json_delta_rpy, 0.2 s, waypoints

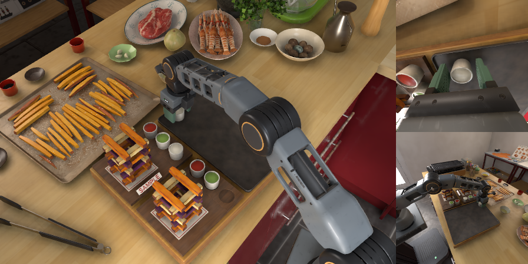R 637 -257 74, 10 -1 -100, -24 -97 -1, 54. Camera 196 384 930, 31 -54 -78, -87 -49 -1

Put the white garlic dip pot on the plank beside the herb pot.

{"arm": {"grip": 0.38}}
